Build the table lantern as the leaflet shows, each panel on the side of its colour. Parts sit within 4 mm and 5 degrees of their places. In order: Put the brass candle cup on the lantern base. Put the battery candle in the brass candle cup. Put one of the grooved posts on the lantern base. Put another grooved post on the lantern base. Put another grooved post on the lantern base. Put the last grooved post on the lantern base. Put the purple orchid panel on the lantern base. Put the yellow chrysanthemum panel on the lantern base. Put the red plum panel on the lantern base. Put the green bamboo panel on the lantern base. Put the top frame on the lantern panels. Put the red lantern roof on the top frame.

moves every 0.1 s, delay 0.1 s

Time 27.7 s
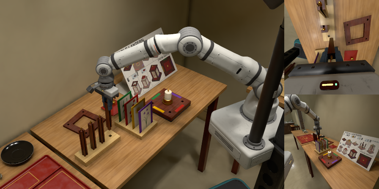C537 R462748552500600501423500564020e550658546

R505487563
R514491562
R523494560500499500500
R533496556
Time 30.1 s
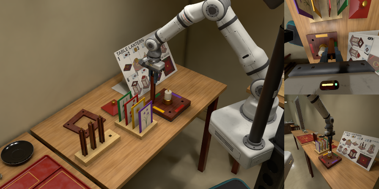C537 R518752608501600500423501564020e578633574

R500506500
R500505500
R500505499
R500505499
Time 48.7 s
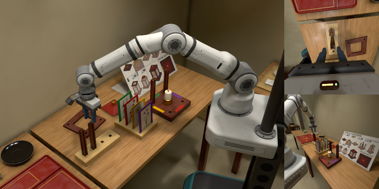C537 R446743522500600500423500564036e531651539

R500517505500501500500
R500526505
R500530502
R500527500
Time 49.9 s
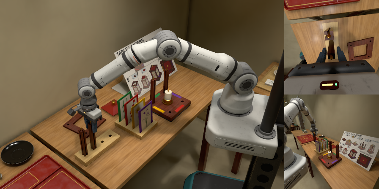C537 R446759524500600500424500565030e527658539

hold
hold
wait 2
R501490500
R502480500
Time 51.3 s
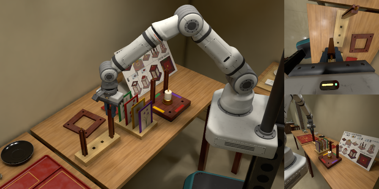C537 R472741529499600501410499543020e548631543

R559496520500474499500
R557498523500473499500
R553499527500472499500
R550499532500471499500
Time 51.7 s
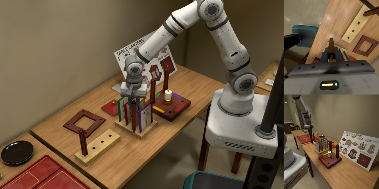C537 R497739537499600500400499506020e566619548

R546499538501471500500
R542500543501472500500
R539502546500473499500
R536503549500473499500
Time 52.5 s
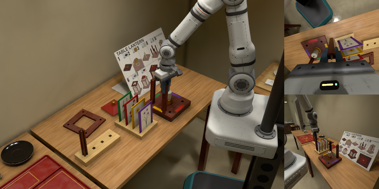C537 R533741575499600499427499432020e589610561

R517520530501492500500
R508519516501496500500
R502512506
hold
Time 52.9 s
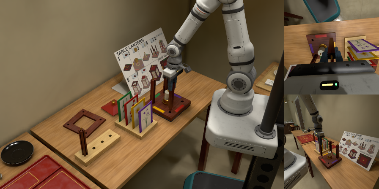C537 R541749588500600499438499422020e585611568

hold
hold
hold
R500502501
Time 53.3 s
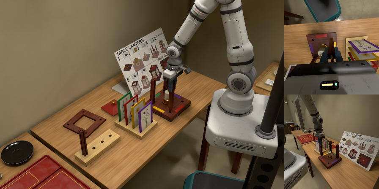C537 R541750588500600500438500422020e584612568

R501504501500501500500
R501505502
R500505502
R500505501
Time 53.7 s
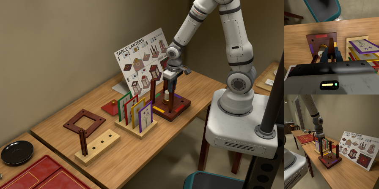C537 R541752589500600500437500422020e583612569

R500505500
R500506500
R500506500
R500506499
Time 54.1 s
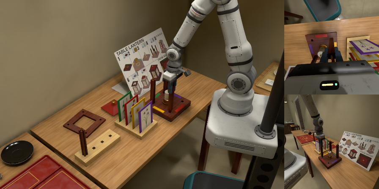C537 R541754589499600500437500422020e580613570

R501505499
R501505499
R501505500
R500505500
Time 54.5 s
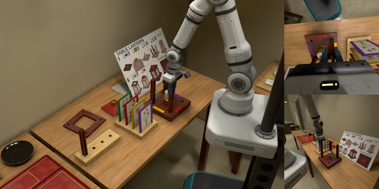C537 R541757589499600501437500422020e578614571

R500505499
R501503499
R501501499499500500500
R500500500
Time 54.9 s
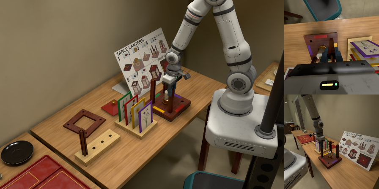C537 R541758589499600500437500422020e576615572

hold
hold
R501500499500500500500
hold
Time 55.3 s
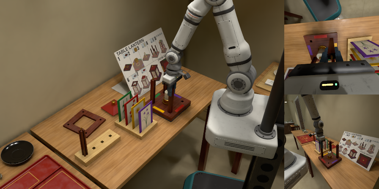C537 R541758589500600500437500422020e576615572

hold
R500500500499500500512
hold
hold
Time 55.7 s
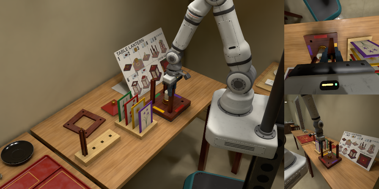C537 R541758589499600500437500422020e576615572

hold
hold
hold
hold
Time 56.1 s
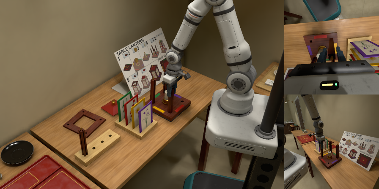C537 R541758589499600500437499422032e576615572

hold
hold
hold
R501489500
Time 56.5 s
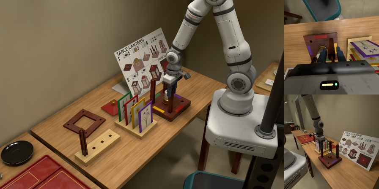C537 R541758589499600500437499422032e576615572

R501478500
R501468500
R499463499500500500504
R490467493
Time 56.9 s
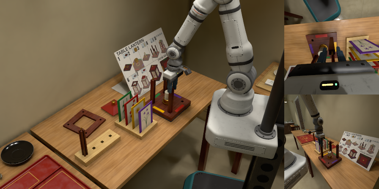C537 R541750589499600500437499422032e585612568

R479475485
R465483475
R455489468
R451493464
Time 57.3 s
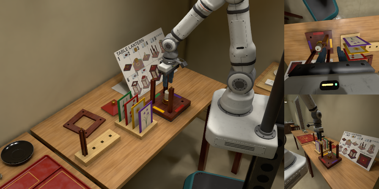C537 R532738583499600500437499422036e590610563

R449496463500501500500
R449498463
R449499462499500500500
R449500462499500500500
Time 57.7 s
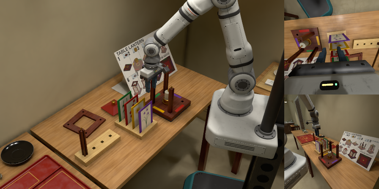C537 R511736567500600501436501423036e578613559

R449501462
R449501463
R449501463
R450502463
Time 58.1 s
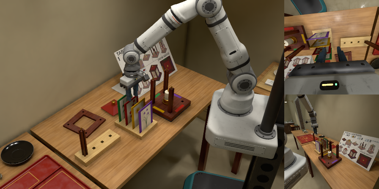C537 R489736551500600501436501423036e562620553

R450502463500501500500
R449502463
R449502463
R449503463
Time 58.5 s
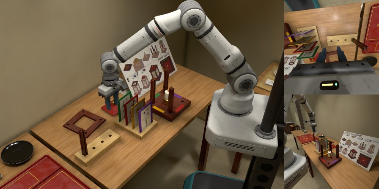C537 R467736535501600501436501423036e547632545

R450505464
R454509467
R460511471
R471513480
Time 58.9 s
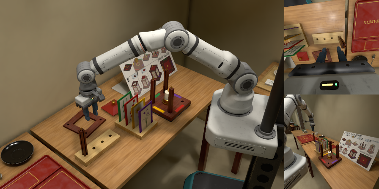C537 R446738519501600501436501423036e532651537

R483514489
R493509496
hold
hold
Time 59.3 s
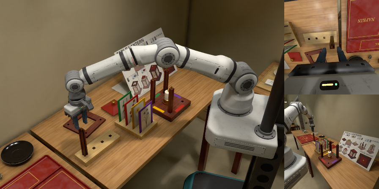C537 R437744513501600501436501423036e525664534

hold
hold
R499509500
R498520500
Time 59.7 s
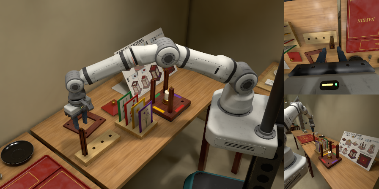C537 R437744513500600501436501423036e525663534

R499529500
R500530500
R501525500
R500519500
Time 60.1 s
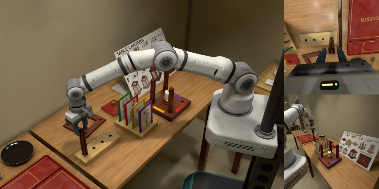C537 R437754513500600501436501423036e523668533

R500510500
hold
hold
R500500500499500500474
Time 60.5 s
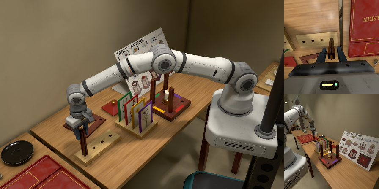C537 R437760513500600501436501423036e522670533

R500500500
R500500500500500500500
hold
hold
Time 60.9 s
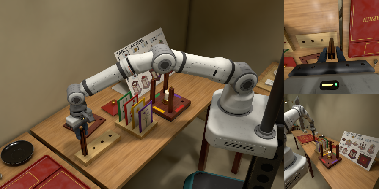C537 R437760513500600500436500423025e522670533

hold
hold
hold
R501490500
R501481500
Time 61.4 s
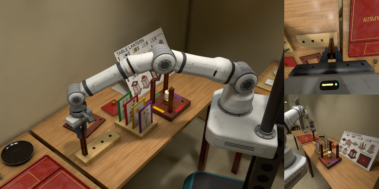C537 R437760513500600500436500423020e522671533

R505473502
R513471504500502500500
R527471510500505500500
R542474516500508500500
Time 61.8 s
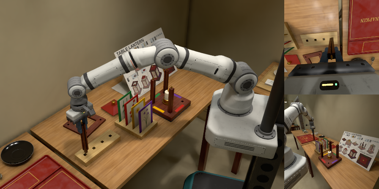C537 R439750514500600500435500424020e525662534

R552477519500510500500
R556481521500512499500
R557484522500514499500
R557486523500515499500
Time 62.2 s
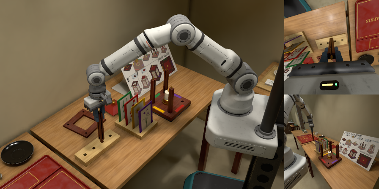C537 R460740522499600500425499434020e541639539

R556488524500516499500
R556489525500517499500
R555490526501518499500
R555491528501518499500
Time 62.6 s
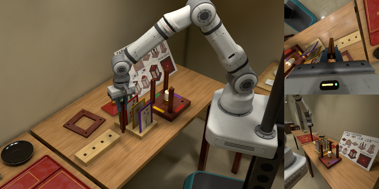C537 R484735532500600499411500454020e559623545

R555492528500518499500
R554492530500519499500
R552492532500519500500
R551492533500519500500
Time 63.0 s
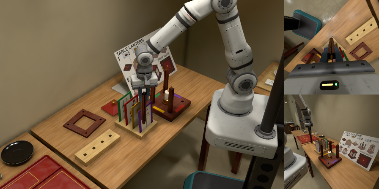C537 R508731544500600500402500480020e579613551

R550493535501520499500
R549494537501520499500
R547495540500520499500
R545496542500520499500
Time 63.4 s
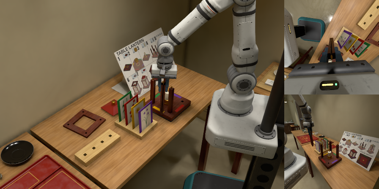C537 R530728559500600500400500509020e599607555

R541499546501520499500
R537503549501519499500
R532508552501518500500
R528513555501517500500
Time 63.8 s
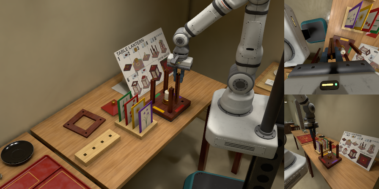C537 R548728578500600499407500538020e612606555

R522520556501516499500
R516527555501514499500
R510532549501510499500
R506534539501506499500
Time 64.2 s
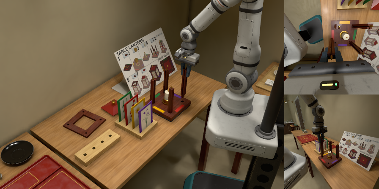C537 R558737601500600499419500559020e604607562

R502530525501503500500
R500524512
R500513504
R500504501
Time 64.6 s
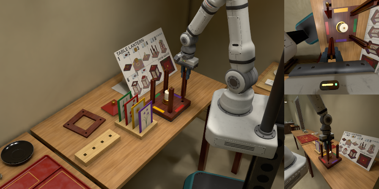C537 R560749612500600500423500563020e593611577

hold
hold
hold
hold
R500501500
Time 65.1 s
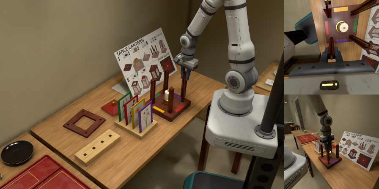C537 R560750612500600500423500563020e592612578

R500503500
R500505500500500499500
R500505500
R500505500
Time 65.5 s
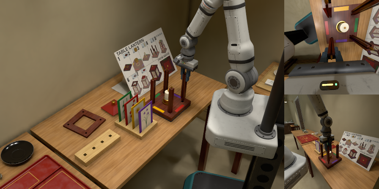C537 R560752612501600500423501563020e591612579

R500505500
R500505500
R500505500
R500506500
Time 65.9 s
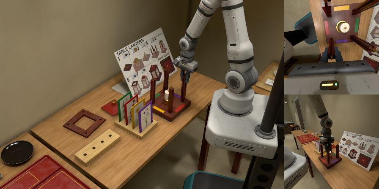C537 R560754612501600500423501563020e589613581

R500506500
R500505500
R500505500
R500505500
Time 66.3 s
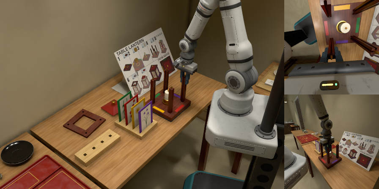C537 R560757612501600500423501563020e587614583

R500505500
R501504500
hold
hold
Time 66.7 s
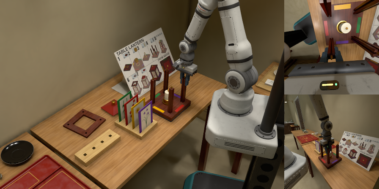C537 R560759612500600500422500563020e585615584

hold
R500501500500500500512
hold
hold
hold
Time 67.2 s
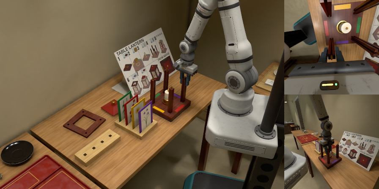C537 R560759612500600500422500563029e586615585

hold
hold
hold
hold
hold
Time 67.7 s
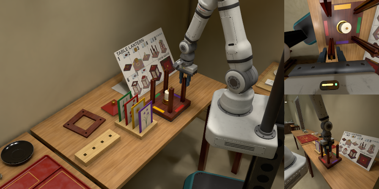C537 R560759612500600500422500563032e585615585

hold
R500489500
R500478500
R500468499
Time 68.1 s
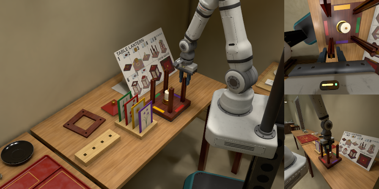C537 R560756613500600500422500563032e587614583

R499465498500500499490
R492471493
R483480484
R472486473
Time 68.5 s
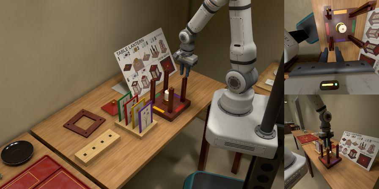C537 R558743610501600500423501563022e596610572

R462489464499499499500
R456492458
R454496456498499499500
R454503456
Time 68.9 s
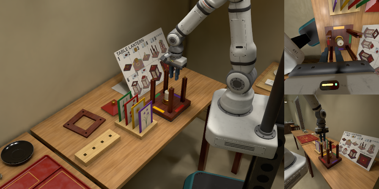C537 R541738594503600500422502562022e594609566

R454510457498499500500
R454515457498498500500
R455518458498498499500
R458520460
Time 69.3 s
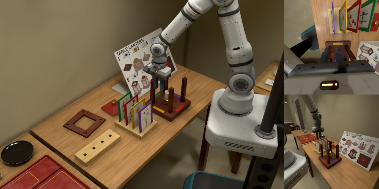C537 R522743576504600498421504561022e580613563

R463519465
R474517475499500500500
R484514484
R492508493
